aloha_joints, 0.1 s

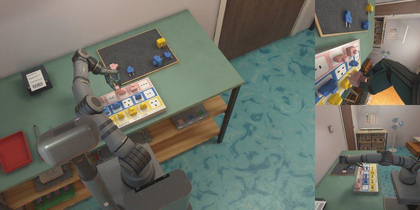R joints -26 61 -48 59 -7 105 58, 462 -79 145, -72 0 -69, 0 -100 0, 3, tips 13 27 104, 13 50 105, 5 34 54. Torso joints 486. Base. Camera -423 105 1415, 48 -21 -85, -44 -90 -3
[-0.456, 1.056, -0.840, 1.028, -0.121, 1.827, 1.020, 0.03, 0.013, 0.027, 0.104, 0.013, 0.050, 0.105, 0.005, 0.034, 0.054, 0.486, 0.000, 0.000, 0.000]

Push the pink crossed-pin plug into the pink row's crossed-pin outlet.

[-0.456, 1.056, -0.840, 1.028, -0.121, 1.826, 1.020, 0.00, 0.017, 0.058, 0.089, 0.020, 0.019, 0.087, 0.005, 0.034, 0.054, 0.486, 0.005, 0.023, -0.010]
